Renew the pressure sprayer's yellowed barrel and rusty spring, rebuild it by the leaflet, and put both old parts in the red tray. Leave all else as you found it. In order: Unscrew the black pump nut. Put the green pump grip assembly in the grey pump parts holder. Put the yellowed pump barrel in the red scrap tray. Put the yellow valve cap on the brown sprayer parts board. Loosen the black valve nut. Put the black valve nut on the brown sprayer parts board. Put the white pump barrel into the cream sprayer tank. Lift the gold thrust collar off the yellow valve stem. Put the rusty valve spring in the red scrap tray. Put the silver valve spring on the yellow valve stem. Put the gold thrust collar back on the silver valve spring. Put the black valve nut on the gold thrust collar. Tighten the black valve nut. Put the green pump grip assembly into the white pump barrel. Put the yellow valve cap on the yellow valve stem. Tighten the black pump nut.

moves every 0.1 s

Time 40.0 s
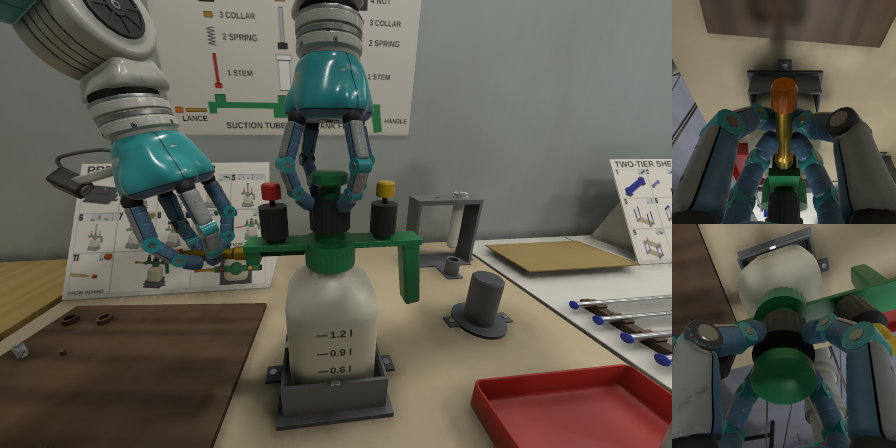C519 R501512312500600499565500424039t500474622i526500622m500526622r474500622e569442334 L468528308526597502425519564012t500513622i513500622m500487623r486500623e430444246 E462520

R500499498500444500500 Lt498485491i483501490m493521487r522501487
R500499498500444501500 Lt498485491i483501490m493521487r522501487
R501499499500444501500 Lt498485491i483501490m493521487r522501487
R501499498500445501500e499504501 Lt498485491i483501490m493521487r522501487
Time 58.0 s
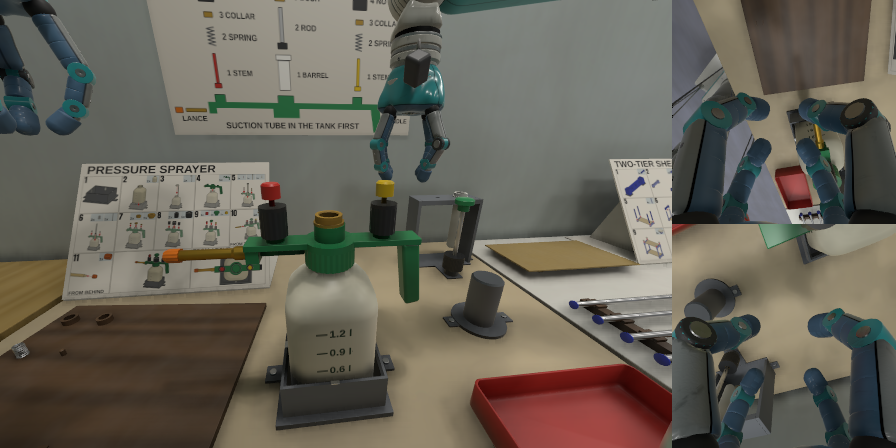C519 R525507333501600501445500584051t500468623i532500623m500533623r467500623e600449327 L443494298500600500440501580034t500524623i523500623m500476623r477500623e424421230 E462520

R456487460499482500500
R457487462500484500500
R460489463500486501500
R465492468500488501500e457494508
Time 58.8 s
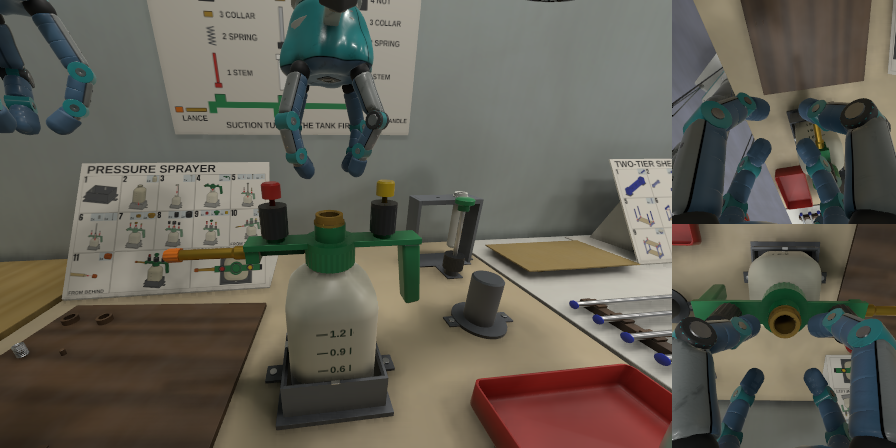C519 R501503312501600500422501562051t500468623i532500623m500533623r467500623e570446335 L443494298500600499440501580034t500524623i523500623m500476623r477500623e424421230 E462520

hold
hold
R500508499i499500500m500499500r501500500
R499518499t500504499i493500498m500492498r508500498
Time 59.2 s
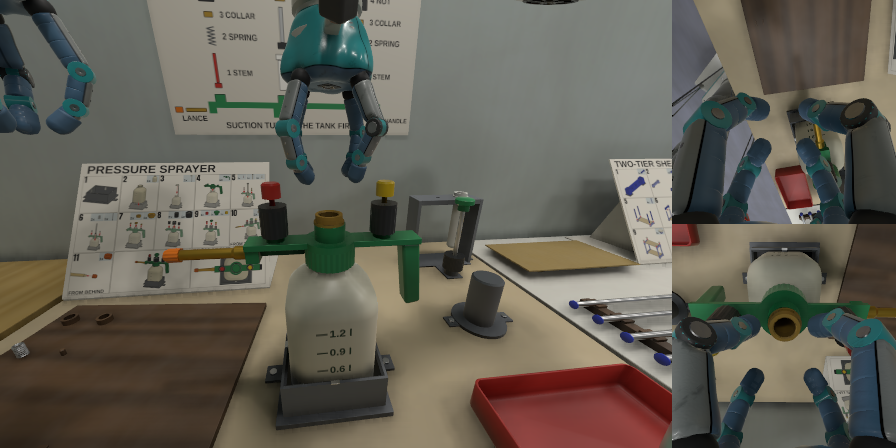C519 R501506312500600500422500562050t500468623i532500623m500532623r468500623e570447335 L443494298500600500440501580034t500524623i523500623m500476623r477500623e424421230 E462520

R500523499t500503500i497500500m500496500r503500500
R501523499t500504500i494500499m500494499r506500499
R501519499t500510498i487500496m500486496r514500496
R500513499t500502500i497500500m500497500r503500500
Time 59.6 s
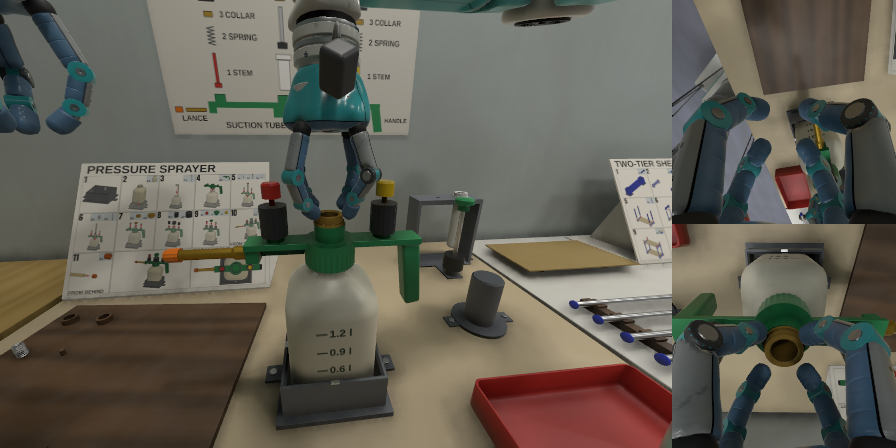C519 R501515312500600500422500562031t500476622i522500620m500521621r479500621e569452337 L443494298500600500440501580034t500524623i523500623m500476623r477500623e424421230 E462520

R500507499t500497501i505500502m500505502r495500502
Rm500509503r491500503
Rm500506501
Rr498500500
Rt500504500i496500500m500495500r505500500
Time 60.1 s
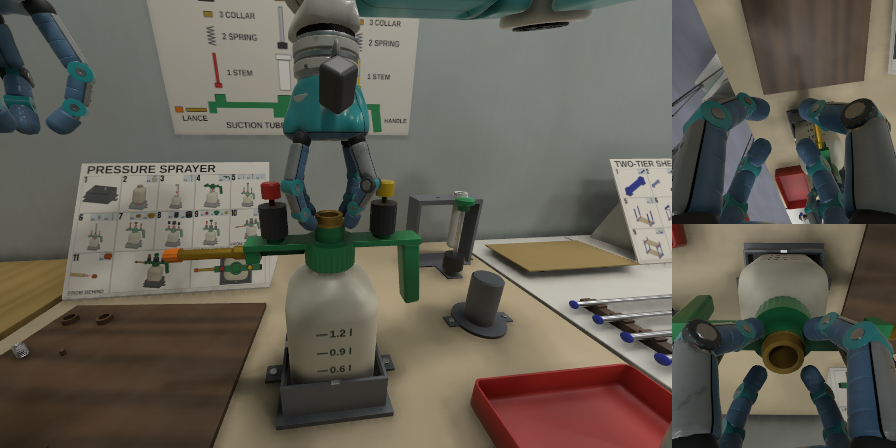C519 R501516311500600500422500562044t500471623i528500623m500529623r471500623e568453337 L443494298500600500440501580034t500524623i523500623m500476623r477500623e424421230 E462520

Rt500505500i495500500
Rt500505500i495500500r506500500
Rt500505500i495500500m500494500r506500500
Rt500505500i495500500m500494500r506500500
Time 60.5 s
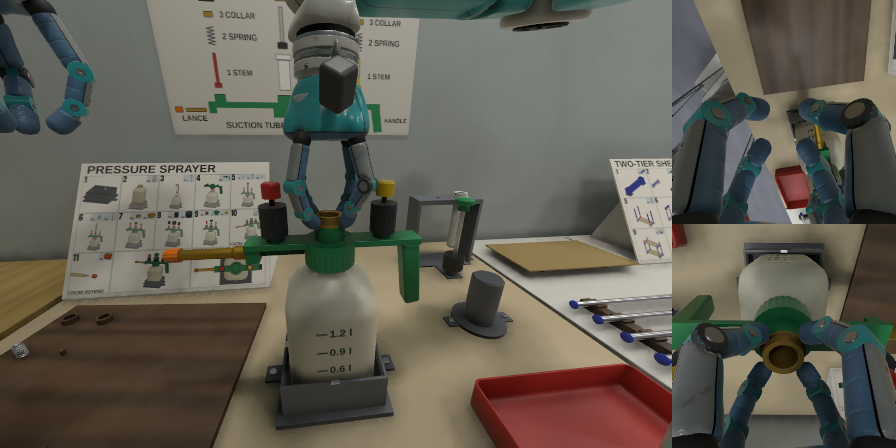C519 R501516311500600500422500562032t500477623i523500623m500523624r477500624e568453337 L443494298500600500440501580034t500524623i523500623m500476623r477500623e424421230 E462520

Rt500505500i495500500m500494500r503500500
Rt500505500i495500500m500499499r501500499
Rt500500499i495500500r500500499
Rt500502499i498500499m500495498r504500498
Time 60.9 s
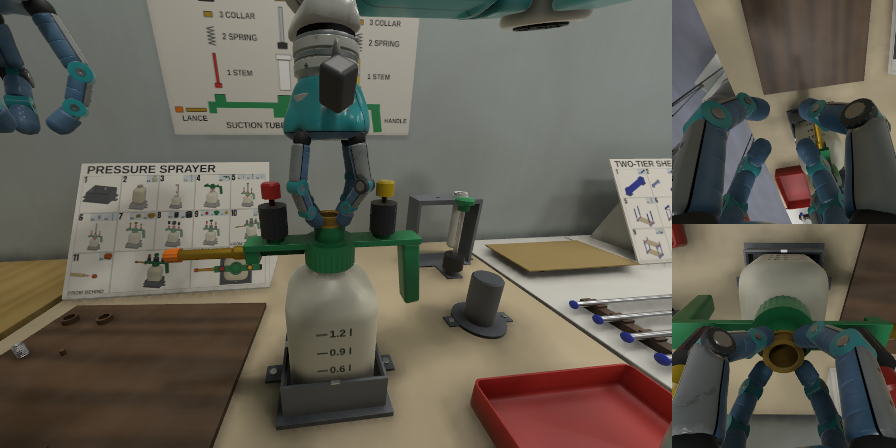C519 R501516312500600500422500562028t500481624i519500624m500522624r478500624e568453337 L443494298500600500440501580034t500524623i523500623m500476623r477500623e424421230 E462520

Rt500507497i491500495m500487495r513500495
Rt500511496i486500493m500482493r518500493
R501499499i486500493
R501497499t500510495m500483493
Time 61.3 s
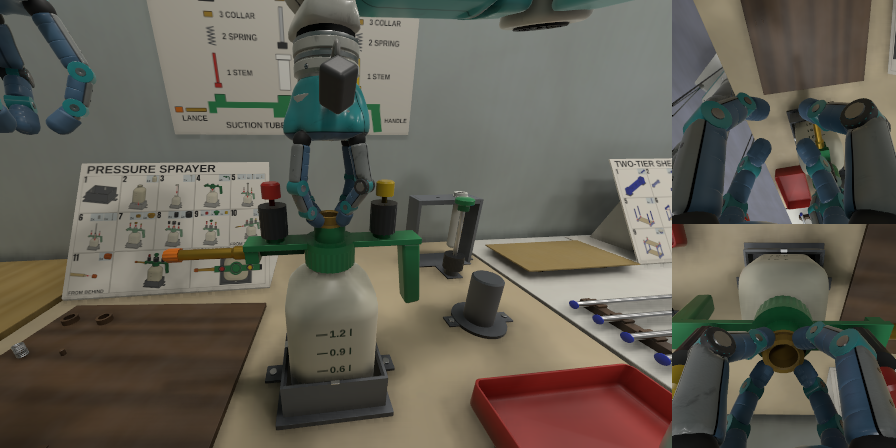C519 R501516312500600500422500562025t500482623i518500623m500520623r480500623e568453337 L443494298500600500440501580034t500524623i523500623m500476623r477500623e424421230 E462520

R501491499t500511495i486500493
R500482499i485500493m500483492r517500492
R500468499m500482492e503483495
R500457500e504479493
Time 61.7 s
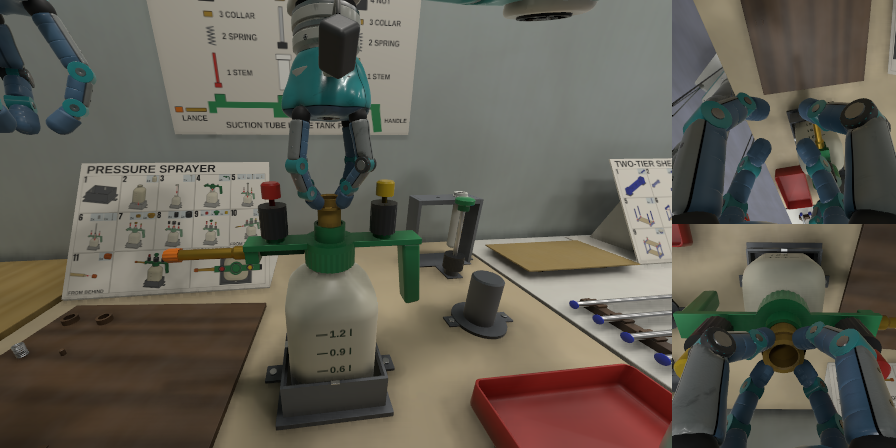C519 R501509311500600500422500562025t500482623i518500623m500520624r480500623e569449336 L443494298500600499440501580034t500524623i523500623m500476623r477500623e424421230 E462520

R500448500i484500492m500481491e504478492
R500444500t500512494r518500491e502477491
R500443500500501500500e501477490
R500449502501503500500i483500491m500480490r519500491e500481491
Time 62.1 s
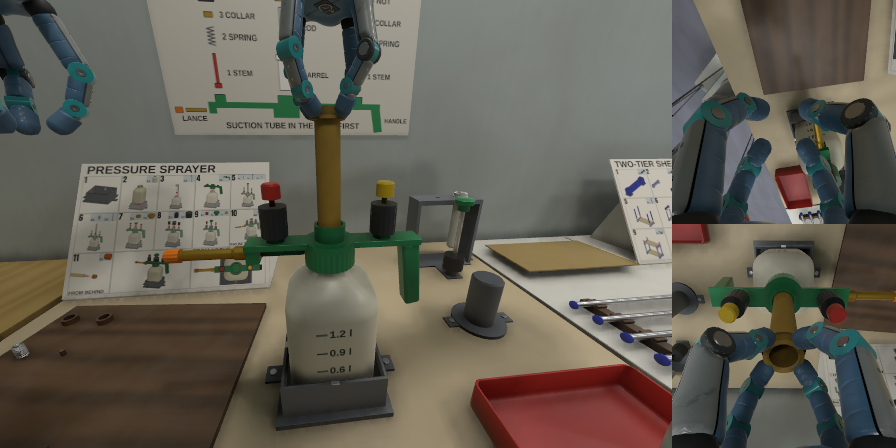C519 R501486312500600500422500563024t500482623i518500623m500520624r480500623e571439332 L443494298500600500440501580034t500524623i523500623m500476623r477500623e424421230 E462520

R502461511501508500500e502488494
R503477522500514500500t500513494i482500491e505495497
R503500531500518500500m500479490r520500491e508503501
R503519533500520500500t500513493m500479489r520500490
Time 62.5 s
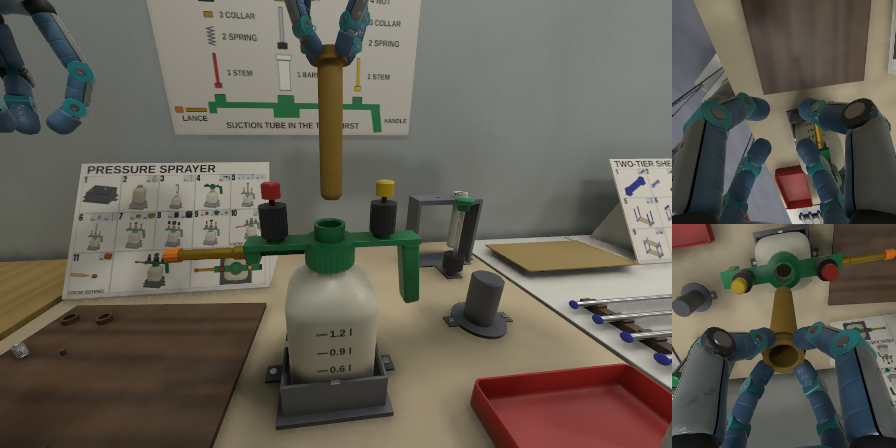C519 R502477320500600500435500576024t500482623i518500623m500520624r480500623e573437331 L443494298500600500440500580034t500524623i523500623m500476623r477500623e424421230 E462520

R503530526500517500500i481500490
R503532518500513500500t500514493m500478489r521500490
R502521508
R501507502501502500500
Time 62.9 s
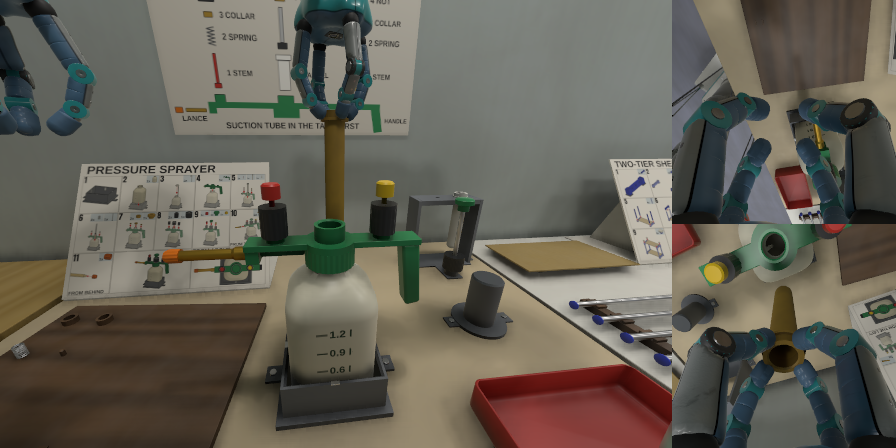C519 R503489329500600499450501587024t500482623i518500623m500520624r480500623e575442333 L443494298500600499440501580034t500524623i523500623m500476623r477500623e424421230 E462520

hold
hold
hold
B501500494
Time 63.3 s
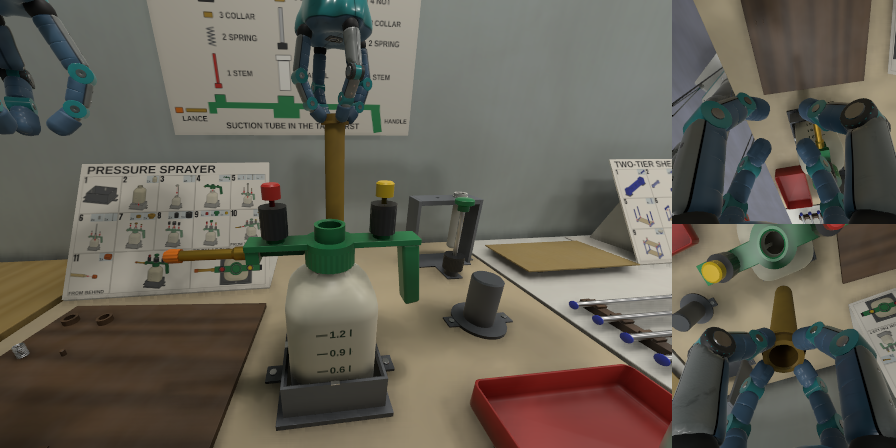C519 R503489329500600500451500587024t500482623i518500623m500520624r480500623e575442333 L443494298500600500440501580034t500524623i523500623m500476623r477500623e424421230 E462520

B502500482
R501498499 B503500468
R503498499 B504499456
L502498500 B505497447
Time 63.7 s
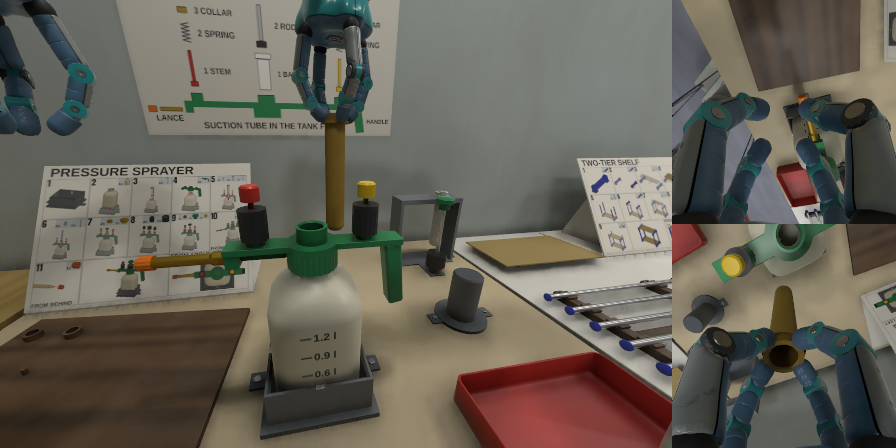C519 R503489329500600501451500587024t500482623i518500623m500520624r480500623e575442333 L443494298500600500440500580034t500524623i523500623m500476623r477500623e424421230 E462520

B506495438
B506493434
R501499500 L501499500 B507491433
B507488433
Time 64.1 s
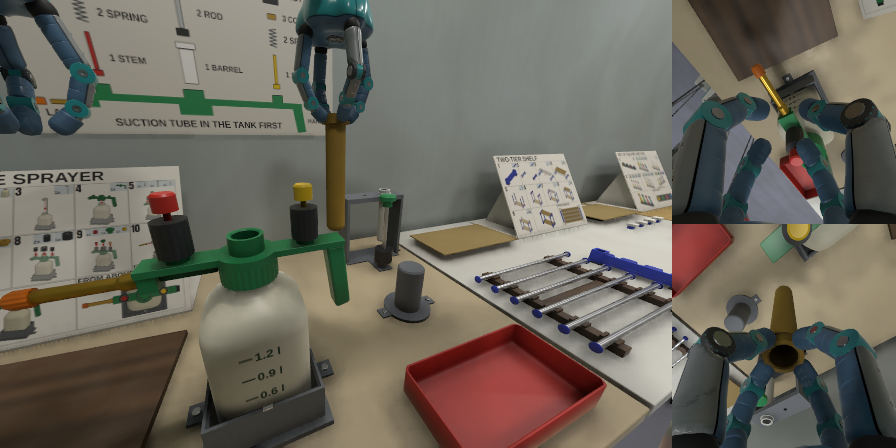C519 R503489329500600500451500587024t500482623i518500623m500520624r480500623e575442333 L443494298500600500440500580034t500524623i523500623m500476623r477500623e424421231 E462520

B507486438
R500499500 B506483441
B505480447
B503477460
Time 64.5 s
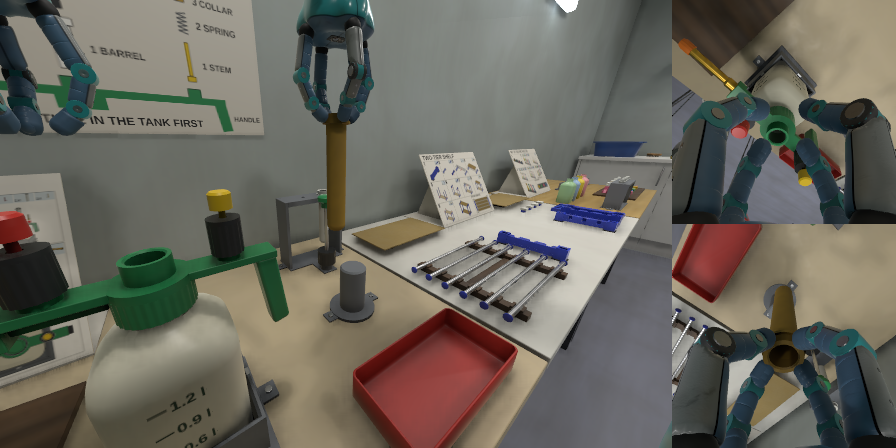C519 R503489329500600500451500587024t500482623i518500623m500520624r480500623e575442333 L443494298500600499440501580034t500524623i523500623m500476623r477500623e424421230 E462520

B502475468
B501473471
B500472479
R500498499 B499470486
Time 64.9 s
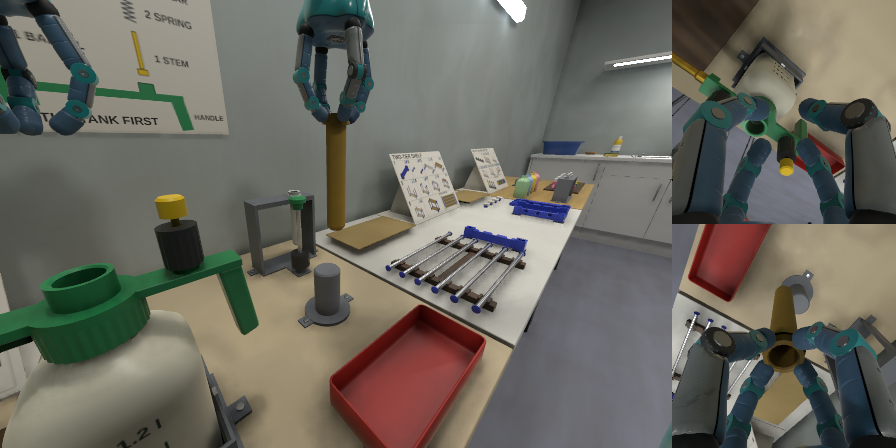C519 R503489329500600500451500587024t500482623i518500623m500520624r480500623e576442333 L443494298500600499440501580034t500524623i523500623m500476623r477500623e425421230 E462520

hold
hold
L500499500
hold
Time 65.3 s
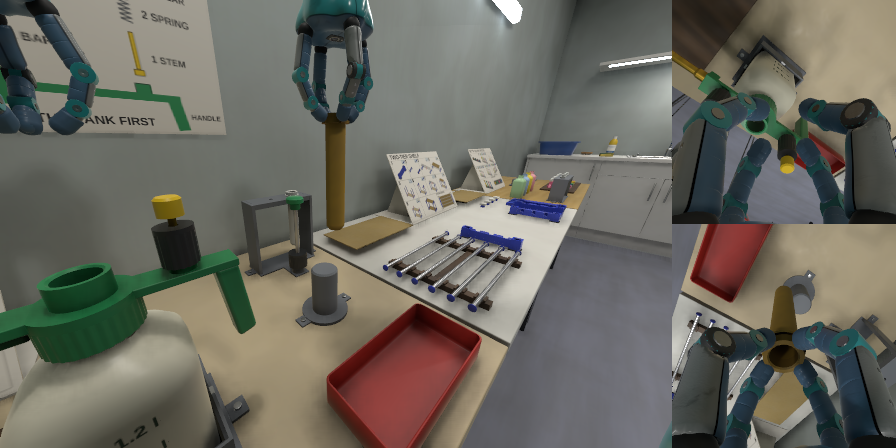C519 R503489329500600500451500587024t500482623i518500623m500520624r480500623e575442333 L443494298500600499440501580034t500524623i523500623m500476623r477500623e425421230 E462520

hold
hold
hold
hold
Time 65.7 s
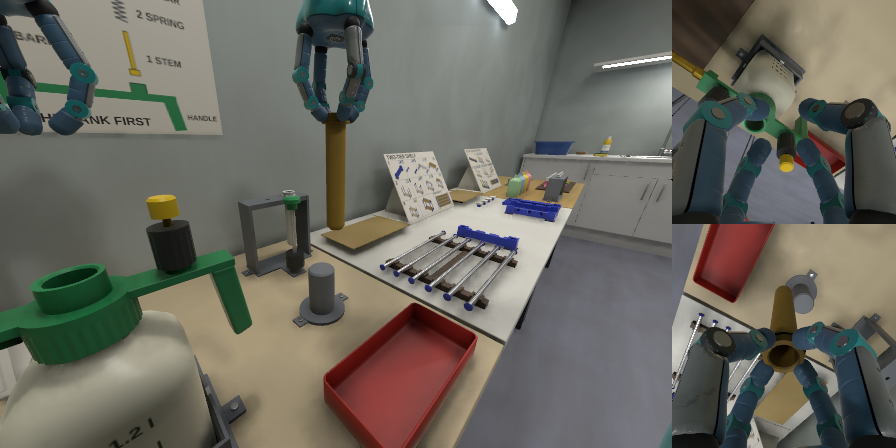C519 R503489329500600500451500587024t500482623i518500623m500520624r480500623e575442333 L443494298500600500440500580034t500524623i523500623m500476623r477500623e425421230 E462520

B500500500
E514499
E541498
R499498499 L499498498 E575496
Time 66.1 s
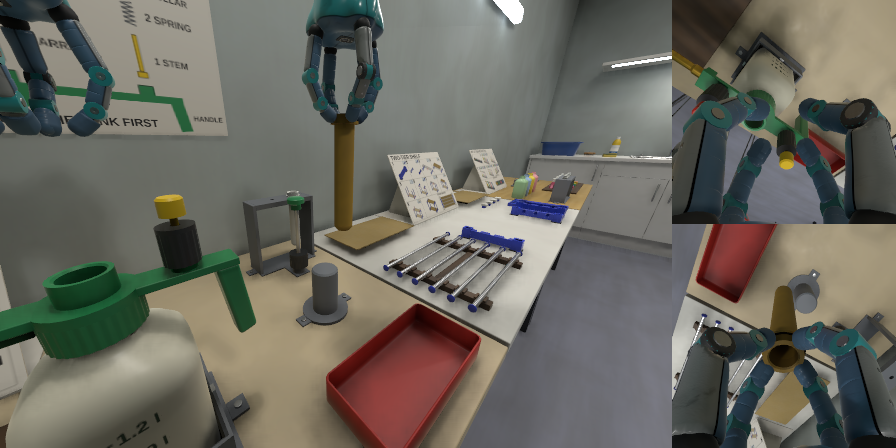C519 R506489329500600500453500588024t500482623i518500623m500520624r480500623e578442331 L445494299500600500442500582034t500524623i523500623m500476623r477500623e425421233 E464519

R496499500500499500500 L497499499500499500500 E604494
E617493
E611493
R502498498 L502498498 E586495
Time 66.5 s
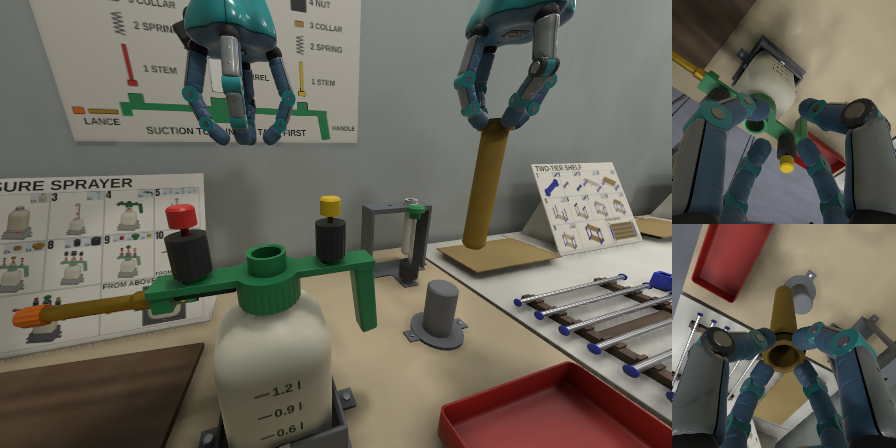C518 R553490316500600500499500600024t500482623i518500623m500520624r480500623e618443285 L486494318500600500486500599034t500524623i523500623m500476623r477500623e437422268 E492518

R502499499500501500500 L501499500500501500500 E551497
hold
R501499498 L501499499
hold
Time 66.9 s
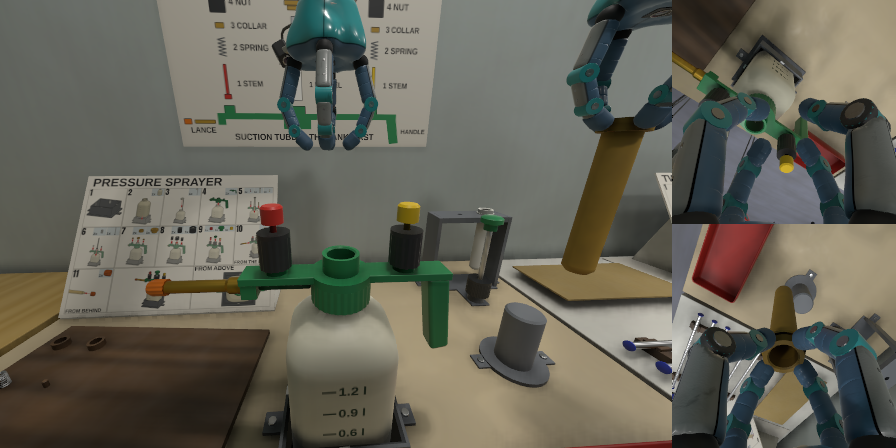C517 R569490306500600500517500599024t500482623i518500623m500520624r480500623e627443263 L503495320500600500505500600034t500524623i523500623m500476623r477500623e446422279 E502517

hold
hold
L500499500
R500501497500500501500 L502499497500502500500t500499500i498500500m500501500r501500500
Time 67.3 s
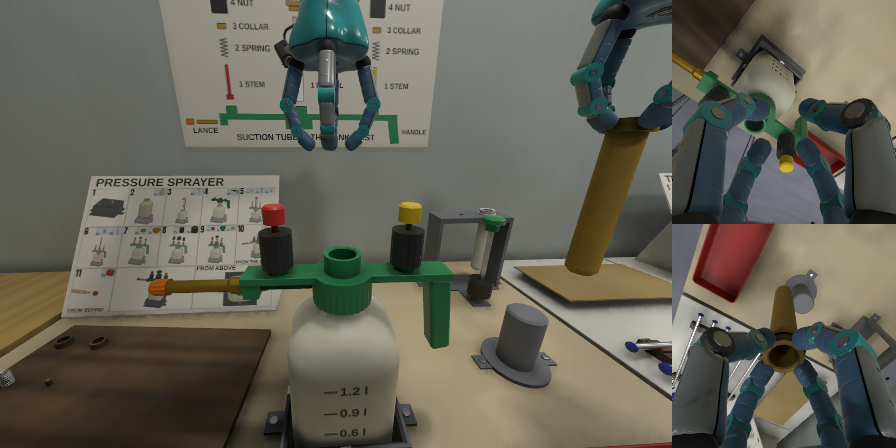C517 R569490306500600500517500598024t500482623i518500623m500520624r480500623e628443263 L503495320500600500505500600034t500524623i523500623m500476623r477500623e446422279 E502517

R501510490500499503500 L509502490500508500500t500495498i491500497m500508497r508500497
R502521481501499507500 L517505482500515500500t500499500i498500499m500501500r501500500
R503532472501498511500 L525508474500524500500t500494498i491500496m500509497r509500497
R503539465501497515500 L530510469500531500500t500501501i504500501m500498501r497500501
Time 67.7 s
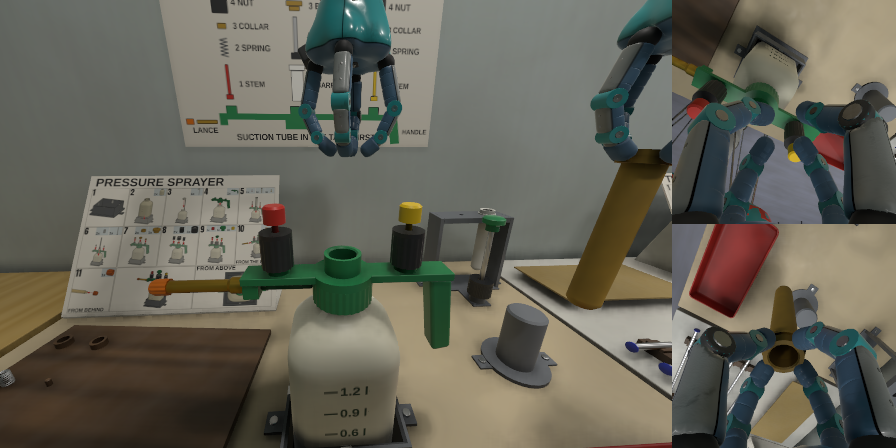C517 R569499299491600501516500599024t500482623i518500623m500520624r480500623e634447257 L509497313500600499526501597027t500521622i518500621m500481622r481500622e449423279 E502517

R502544462502497517500 L531511468500530499500
R502545462503497518500 L528510472500525499500m500495502r495500502
R502540465502497516500 L519508480500521500500
R502534470502498513500 L511506488500517500500
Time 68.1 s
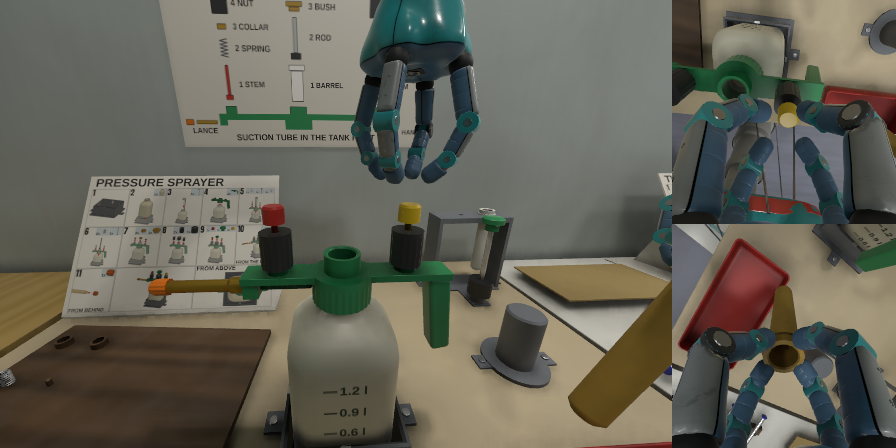C517 R570518284467594503511500599024t500482623i518500623m500520624r480500623e645455239 L521502302500600500561501579030t500522623i522500623m500478623r478500623e456426280 E502517

R501526477501498509500 L504502495500509499500
R500517484501499506500
R500507492
L500499500500500500500
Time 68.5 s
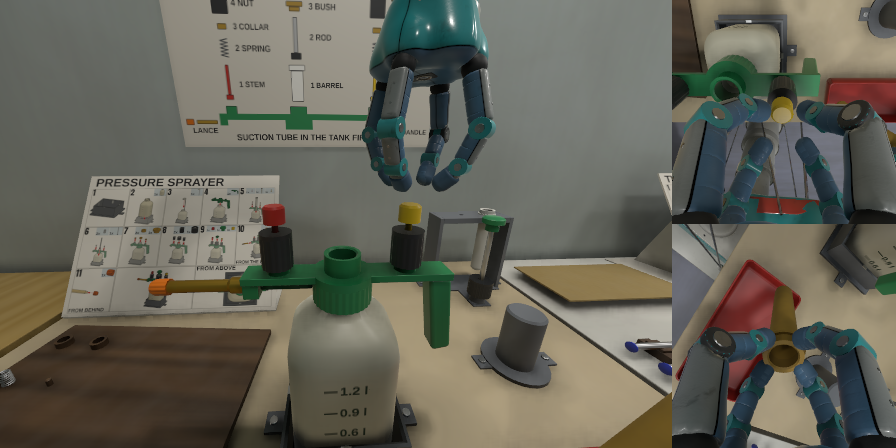C517 R570527277458591504509499600024t500482623i518500623m500520624r480500623e648457232 L522503301500600500567500574031t500522623i522500623m500478623r478500623e456426280 E502517

R500499500
hold
R500502500 L499502499
R501510501 L498509499
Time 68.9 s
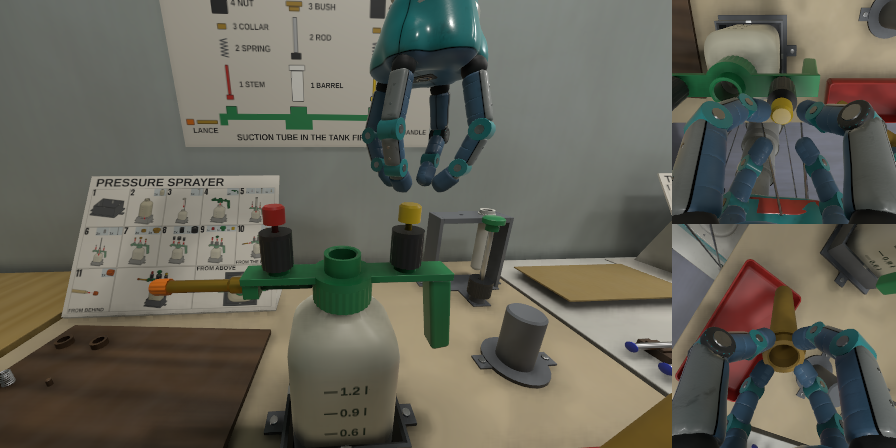C517 R570527277458591504509499600024t500482623i518500623m500520624r480500623e648457232 L522503301500600500568500574031t500522623i522500623m500478623r478500623e456427280 E502517

R502517503 L498516500
R501522502e499507510 L499515500
R500523500 L500510499
R500518499 L500504498
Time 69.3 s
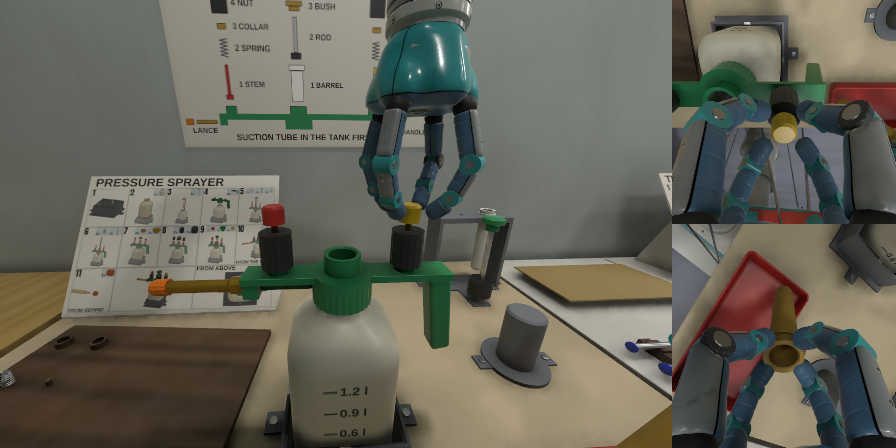C517 R571535278458591504509500600024t500482623i518500623m500520624r480500623e647460236 L521509301500600500567500574031t500522623i522500623m500478623r478500623e457429281 E502517

R500513498
R500506499
hold
hold
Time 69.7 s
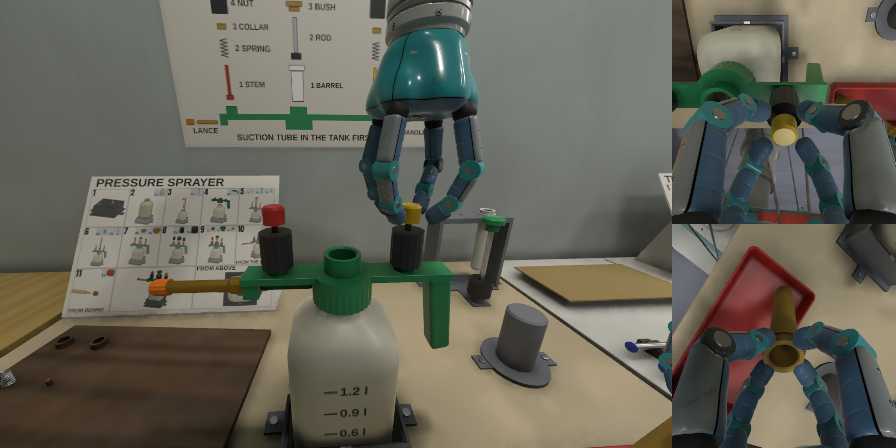C517 R571540278458591504509500600024t500482623i518500623m500520624r480500623e647462237 L521510301500600500567500574031t500522623i522500623m500478623r478500623e457429282 E502517

Ri488501495r514501494
Ri503500500r497500500
Ri508500503
Ri508500502r497500499
Ri508500502m500486494r497500499
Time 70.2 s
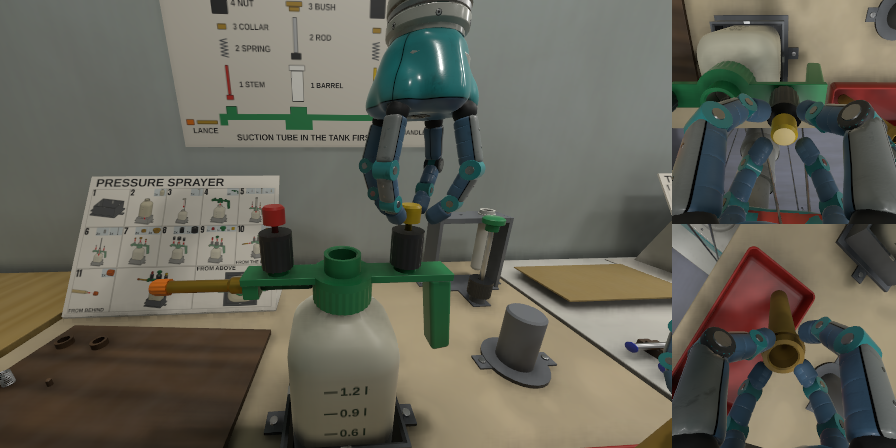C517 R571540278458591504509500600024t500482623i525500625m500520624r477500623e647462237 L522510301500600500567500574031t500522623i522500623m500478623r478500623e457429282 E502517

Ri508500502r496500500
Ri508500502r498500501
Rt500512494i508500501m500484493
Ri509500501
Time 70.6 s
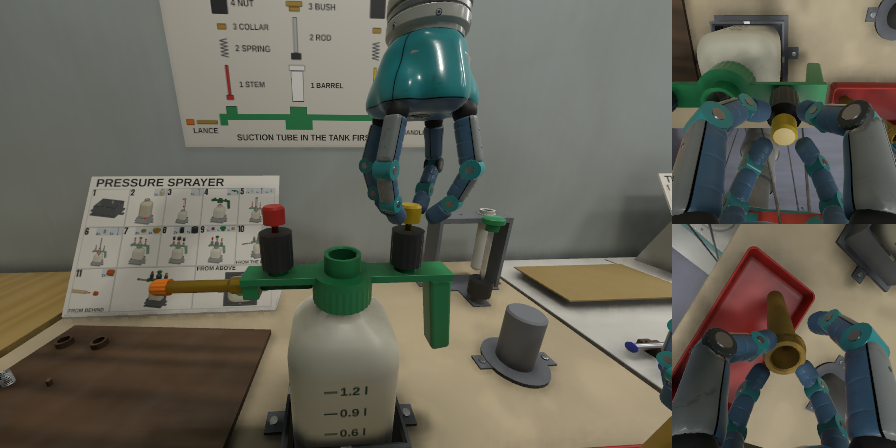C517 R571540278458591504509500600025t500484622i534500627m500522624r474500624e647462237 L522510301500600500567500574031t500522623i522500623m500478623r478500623e457429282 E502517

Ri509500501r501500500
Ri509500501
Ri509500500
R501499499
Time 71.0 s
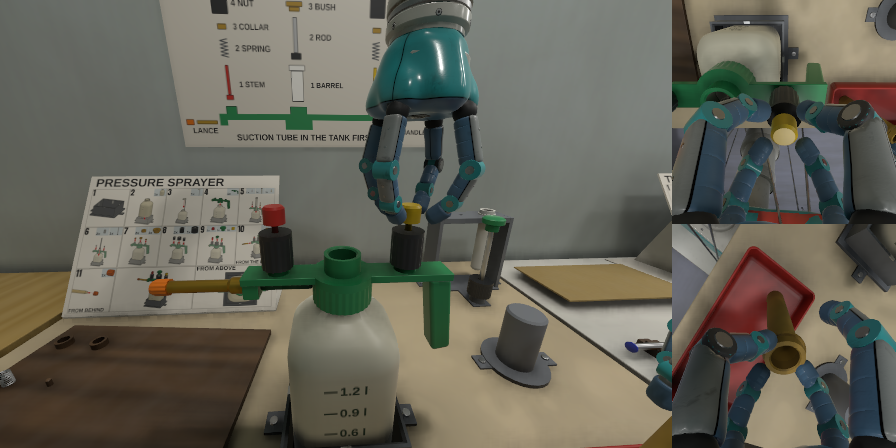C517 R571540278458591504509500600025t500484622i544500628m500522624r475500624e647462237 L522510301500600500567500574031t500522623i522500623m500478623r478500623e457429282 E502517

R504500499
R508502499
R512504498500501501500
R516507498
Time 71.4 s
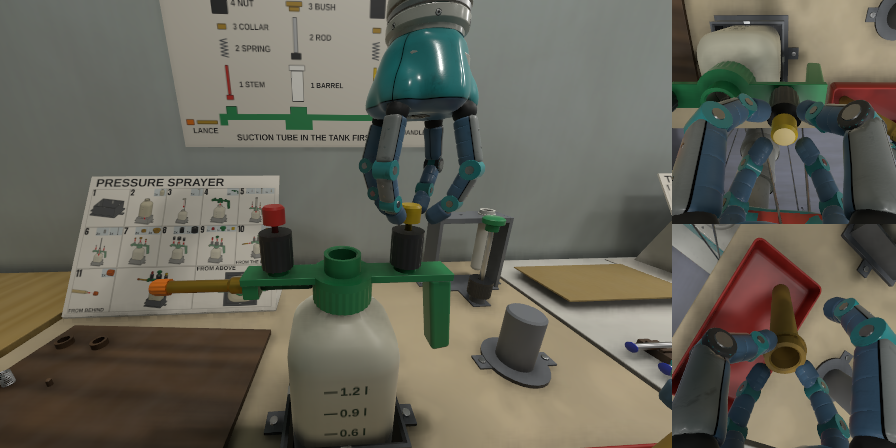C517 R574542278458590504510500600024t500484622i547500627m500522624r475500624e648462234 L522510301500600500567500574031t500522623i522500623m500478623r478500623e457429282 E502517

R519510498500500501500
R521512497
R522514497
R521516497500500501500
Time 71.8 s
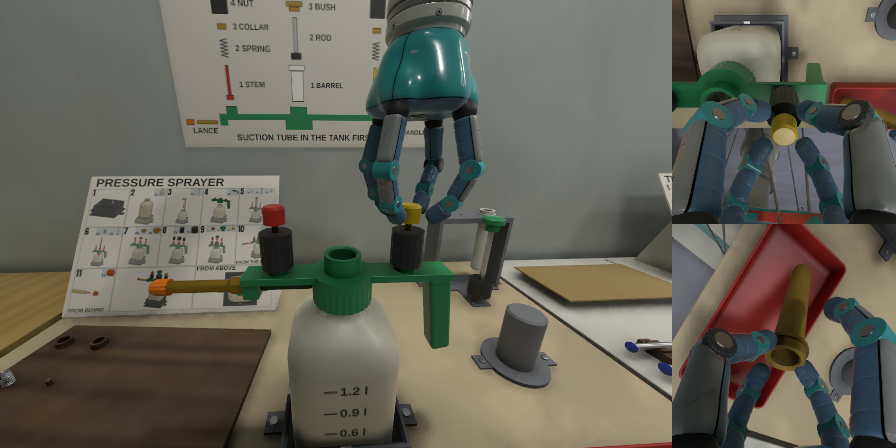C517 R584548277457590504510500600024t500484622i547500627m500522624r475500624e649461229 L522510301500600500567500574031t500522623i522500623m500478623r478500623e457429282 E502517

R516518498
R510519499
R505520499500500501500
R503519499
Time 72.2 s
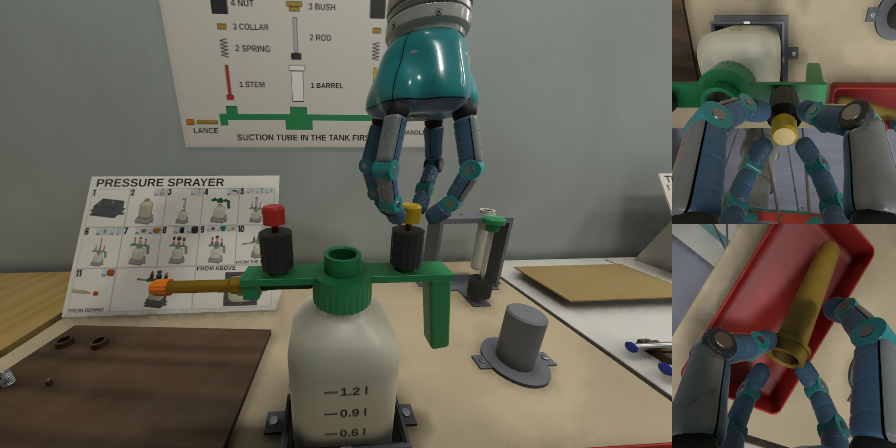C517 R588557276455589504510500600024t500484622i547500627m500522624r475500624e650464230 L522510301500600500567500574031t500522623i522500623m500478623r478500623e457429282 E502517

R502517499
R499515499
R499513499
R499510500
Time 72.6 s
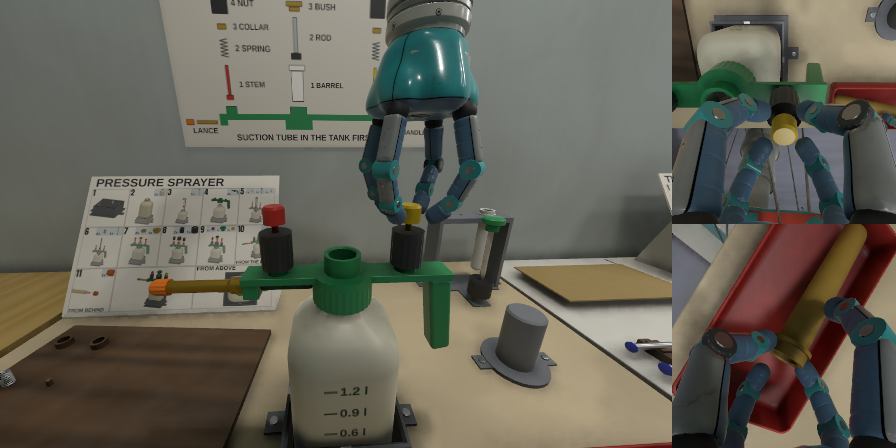C517 R588564276455589504509500600024t500484622i547500627m500522624r475500624e649469232 L522510301500600500567500574031t500522623i522500623m500478623r478500623e457429282 E502517

R499508500
R499505499
R499502499
hold
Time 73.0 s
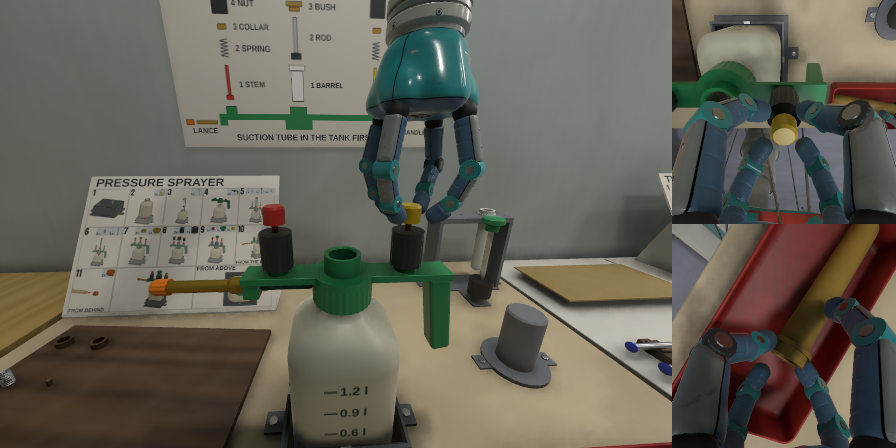C517 R587566276455589504510500600024t500484622i547500627m500522624r475500624e649471234 L522510301500600500567500574031t500522623i522500623m500478623r478500623e457429282 E502517

hold
hold
Rt500495498i509500499m500504499
hold
